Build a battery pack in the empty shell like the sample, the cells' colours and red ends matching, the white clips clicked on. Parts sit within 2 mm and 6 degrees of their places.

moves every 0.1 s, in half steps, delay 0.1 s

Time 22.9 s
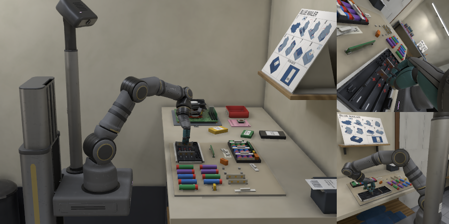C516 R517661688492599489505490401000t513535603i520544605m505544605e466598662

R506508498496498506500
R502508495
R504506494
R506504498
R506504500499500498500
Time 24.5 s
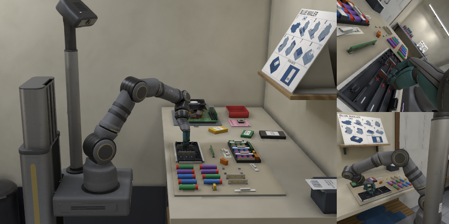C516 R518664687498599487505487401000t513535603i520544605m505544605e466598662

Rt500499500i500501500
Rt500499500i500502500m500502500
Rt500499500i500502500m500502500
Rt500495500i500506500m500507500
Rt500488500i500511499m500511499
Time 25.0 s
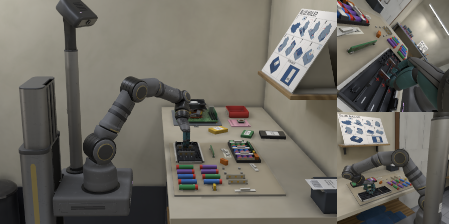C516 R518664687498599487505487401002t513532604i520547606m505546606e466598662

Rt500490501i500509500m500510500
Rm500506500
Rt500498500
Ri500501500
hold
hold
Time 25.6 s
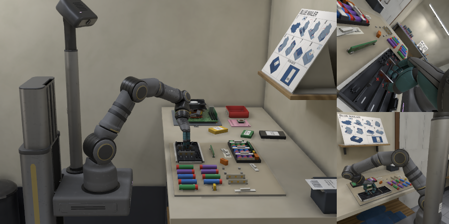C516 R518664687498599487505487401023t513522604i520557605m505557605e466598662

R501498497
R501496497
R501492497
R499484498
R500474496
R511462479502500499500
R526454456
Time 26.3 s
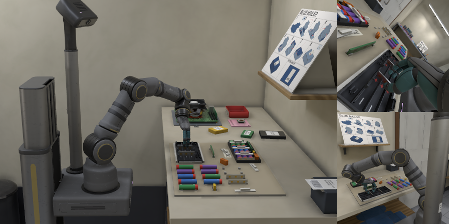C516 R518662687498599487505487401023t513522604i520557605m505557605e465598662

R546460423504500499500
R562470398504500499500
R572484379506500498500
R575492376506502500500
R575498374506502500500
